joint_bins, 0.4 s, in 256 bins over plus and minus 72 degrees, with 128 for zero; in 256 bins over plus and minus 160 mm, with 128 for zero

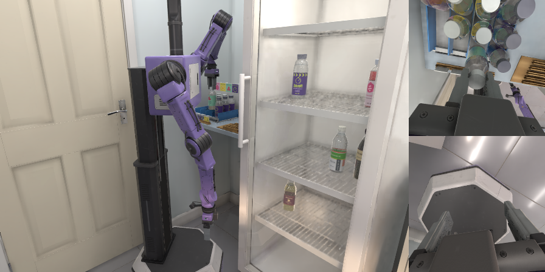R joints 28 -4 38 35 49 27 -93, 199 -90 469, 0 0 -100, 0 -100 0, 94. L joints 147 0 -88 131 59 -65 -46, 127 549 1119, 0 0 -100, 77 -64 0, 29. Torso joints 840. Base. Camera 395 -1203 1341, -18 94 -30, 98 18 -2

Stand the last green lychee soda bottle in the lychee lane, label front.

128 128 128 128 128 128 128 255 127 133 132 128 130 135 126 0 128 128 128 128
